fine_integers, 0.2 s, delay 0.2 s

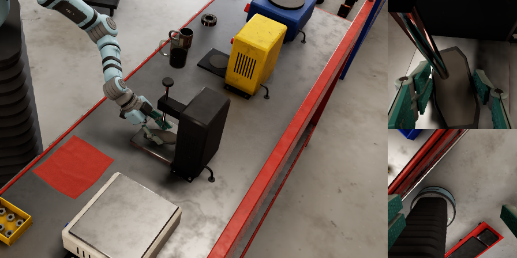R 552 -212 227, 0 0 -100, 0 -100 0, 120. L 329 577 44, 31 65 -69, 83 -54 -13, 57. Camera 1367 249 1259, -63 27 -73, 26 96 13
55174,-21162,22660,31414,-8,-6,11995,32898,57705,4351,-22434,-11407,-8580,5718

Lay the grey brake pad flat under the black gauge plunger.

55180,-21172,22656,31418,-8,-4,11999,32915,57716,4325,-22435,-11405,-8573,7925
